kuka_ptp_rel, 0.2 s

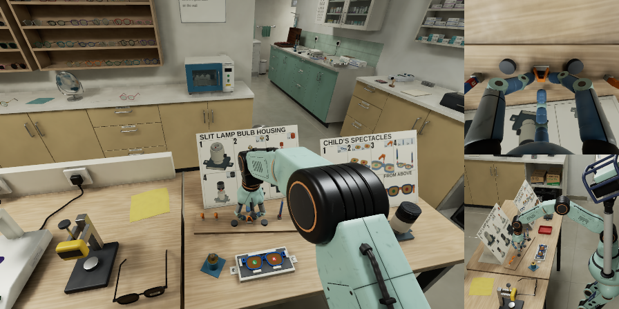R joints -18 45 70 -4 55 -46, 593 197 34, 6 0 -100, 41 91 2, 28, tips 0 -22 146, 19 11 147, -19 11 147. Torso joints 289. Base. Camera 60 217 659, 83 6 -56, 8 -100 0

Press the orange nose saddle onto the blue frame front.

PTP_REL {A1 -0.02, A2 0.13, A3 0.00, A4 -0.02, A5 -0.11, A6 0.03}
GRIP(28.2)
